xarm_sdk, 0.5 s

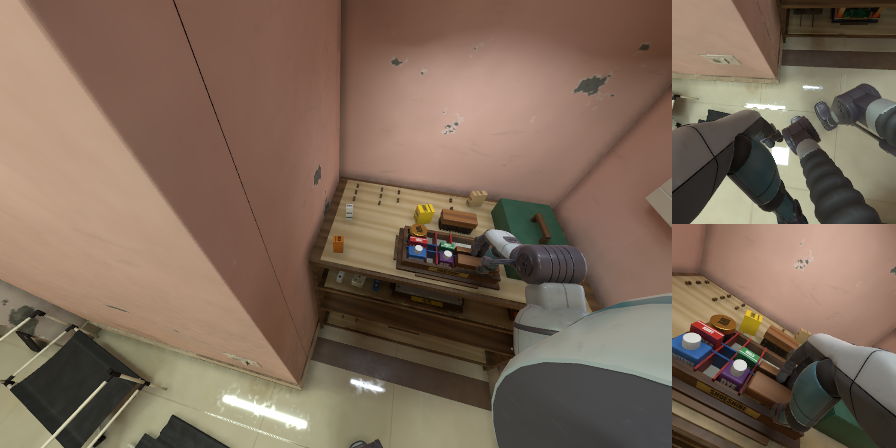R 385 -581 860, 11 -6 -99, 80 -59 12, 35, tips 22 30 153, 34 85 155, 9 86 154. L 74 144 673, -78 -5 -63, -63 -3 78, 119, tips 21 14 152, 30 -130 154, 6 -130 154. Base. Camera 169 -28 1477, 62 -24 -75, -36 -93 0
right.set_servo_cartesian([385.2, -581.1, 859.6, 172.9, -0.8, 53.8])
right.set_gripper_position(251)
right.move_thumb(21.8, 30.2, 153.1)
right.move_index(34.3, 85.4, 154.6)
right.move_middle(8.8, 86.0, 154.5)
left.set_servo_cartesian([73.6, 143.6, 673.4, 129.0, -0.4, -87.0])
left.set_gripper_position(850)
left.move_thumb(21.4, 13.5, 151.9)
left.move_index(29.9, -129.6, 153.6)
left.move_middle(5.8, -130.1, 154.5)
base.move(0.0, 0.0, 0.0)

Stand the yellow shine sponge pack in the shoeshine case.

right.set_servo_cartesian([385.2, -581.2, 860.1, 172.9, -0.8, 53.8])
right.set_gripper_position(278)
right.move_thumb(21.3, 28.3, 153.1)
right.move_index(34.3, 86.7, 154.6)
right.move_middle(8.8, 87.4, 154.4)
left.set_servo_cartesian([73.7, 143.6, 673.4, 129.0, -0.4, -87.0])
base.move(-0.1, 0.1, 0.0)
